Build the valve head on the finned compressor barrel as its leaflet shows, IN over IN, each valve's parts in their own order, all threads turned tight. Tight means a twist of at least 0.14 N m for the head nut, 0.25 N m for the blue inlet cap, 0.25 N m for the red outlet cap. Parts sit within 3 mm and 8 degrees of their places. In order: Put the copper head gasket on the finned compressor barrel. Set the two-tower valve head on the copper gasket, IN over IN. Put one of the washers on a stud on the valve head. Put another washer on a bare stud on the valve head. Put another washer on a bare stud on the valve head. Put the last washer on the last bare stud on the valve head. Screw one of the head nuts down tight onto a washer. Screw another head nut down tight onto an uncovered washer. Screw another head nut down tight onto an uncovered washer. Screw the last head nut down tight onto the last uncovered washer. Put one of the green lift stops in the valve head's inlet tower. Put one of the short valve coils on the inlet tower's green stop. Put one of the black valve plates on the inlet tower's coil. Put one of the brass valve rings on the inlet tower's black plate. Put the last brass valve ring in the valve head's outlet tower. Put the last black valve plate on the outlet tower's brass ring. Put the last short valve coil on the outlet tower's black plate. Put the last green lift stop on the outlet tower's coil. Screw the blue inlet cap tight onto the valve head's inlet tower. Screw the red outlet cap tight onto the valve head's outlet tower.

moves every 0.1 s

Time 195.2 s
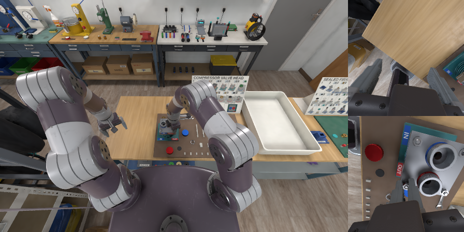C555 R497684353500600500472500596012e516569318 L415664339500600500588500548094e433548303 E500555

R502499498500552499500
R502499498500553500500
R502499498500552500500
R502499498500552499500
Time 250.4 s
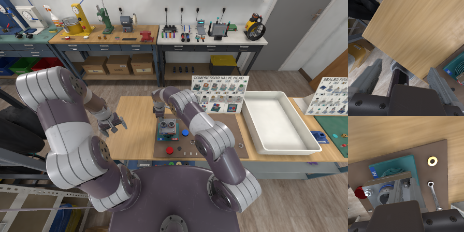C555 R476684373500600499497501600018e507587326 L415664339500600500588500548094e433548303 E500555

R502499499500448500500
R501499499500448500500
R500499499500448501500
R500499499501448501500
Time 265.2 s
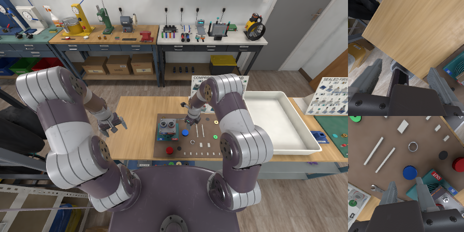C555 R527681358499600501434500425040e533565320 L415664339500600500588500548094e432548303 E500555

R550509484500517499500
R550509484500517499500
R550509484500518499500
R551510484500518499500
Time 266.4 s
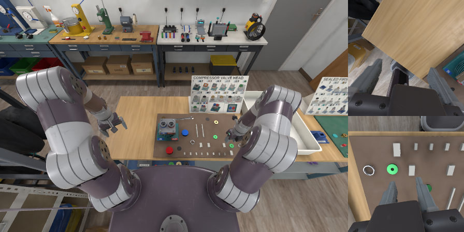C555 R592696338499600501401499484040e576573315 L415664339500600500588500548094e432548303 E500555

R530521490
R517520494
R507512497
R501504499500500499500
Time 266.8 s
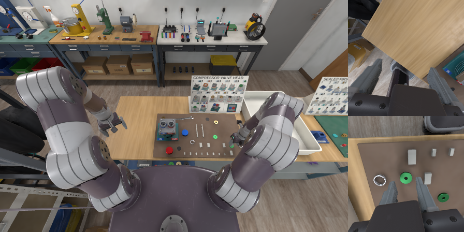C555 R598703336500600501401500487040e583580315 L415664339500600500588500548094e431548303 E500555

hold
hold
R500499499
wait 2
R499499500
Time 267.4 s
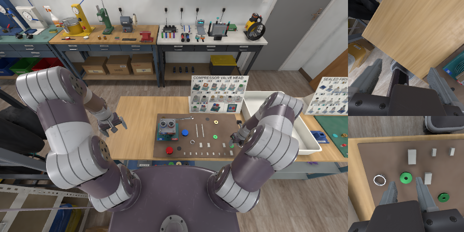C555 R598703336500600501401500487040e583580315 L415664339500600500588500548094e432548303 E500555

hold
hold
hold
R500508499
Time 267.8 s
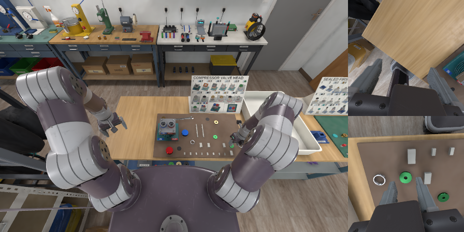C555 R598703337500600501401500487040e583580315 L415664339500600500588500548094e432548303 E500555

R500516499499500500500
R500516500
R500512500
R500509499
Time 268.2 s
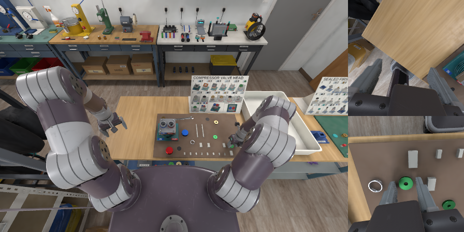C555 R598710337500600499401500487040e584586317 L415664339500600500588500548094e432548303 E500555

R500506499
hold
hold
hold
R500499499500500500487
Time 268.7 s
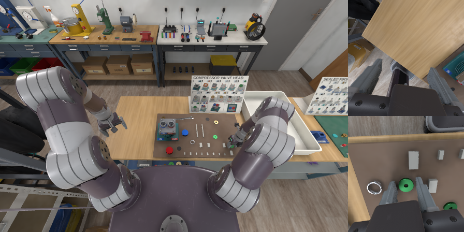C555 R598711337500600500401500487040e585588318 L415664339500600500588500548094e432548303 E500555

hold
hold
hold
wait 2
R493492500
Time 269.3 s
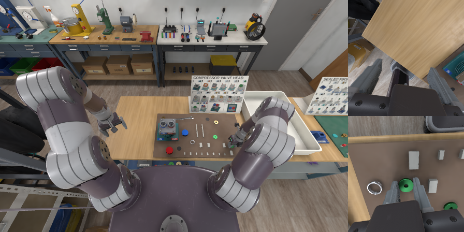C555 R598711337500600499401500487030e585588318 L415664339500600500588500548094e432548303 E500555

R485485502500499500500
R473482505500495500500
R462482507500490500500
R456482509500485500500
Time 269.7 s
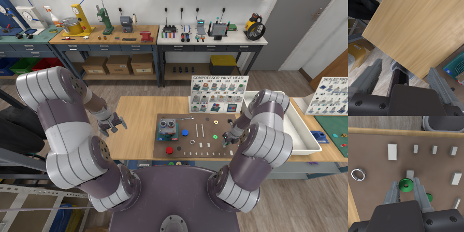C555 R585703340501600500403501476030e576581319 L415664339500600500588500548094e432548303 E500555

R453483510500482501500
R451484510500480501500
R451484510500478501500
R451484510500476501500
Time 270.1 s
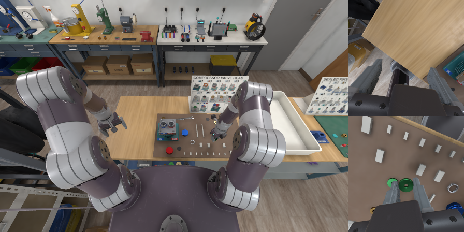C555 R563696345501600500415501447030e560574322 L415664339500600500588500548094e432548303 E500555

R451484510500475501500
R451484509500474501500
R452484510500474501500
R452484510500474501500
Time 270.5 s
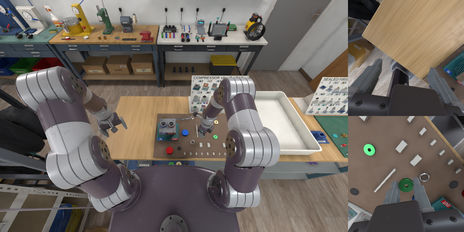C555 R542689349502600500442501418030e544568321 L415664339500600500588500548094e432548303 E500555

R451484511500473502500
R451484511500473502500
R451484511500473501500
R451484511500474501500
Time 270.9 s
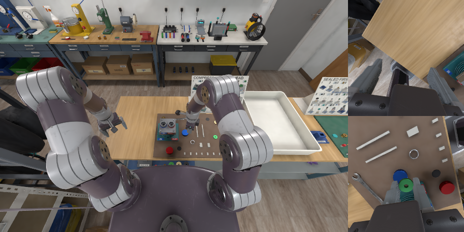C555 R520683354501600501479501402030e531565319 L415664339500600500588500548094e432548303 E500555

R451484511499475501500
R452484511499477501500
R452484511500478502500
R451485510500479502500
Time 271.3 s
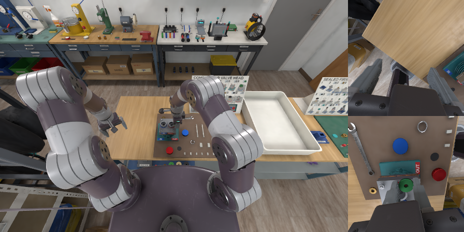C555 R499676359501600500514500401030e520565318 L415664339500600500588500548094e432548303 E500555

R452487510500482501500
R456493510500487501500
R462500509500491501500
R476507505500495501500
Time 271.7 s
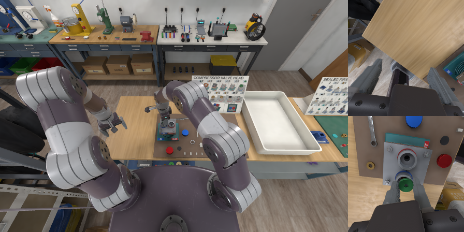C555 R481674363501600500532499405030e510571318 L415664339500600500588500548094e433548303 E500555

R489511502
R497507501
hold
hold
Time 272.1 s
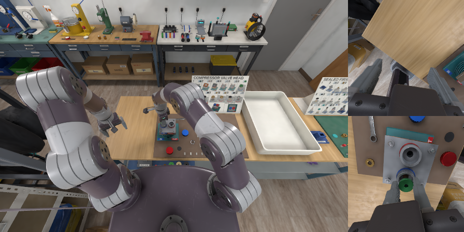C555 R479677363501600500532500405030e508574319 L415664339500600500588500548094e432548303 E500555

hold
R501503499
R502506500501500501500
R502506500
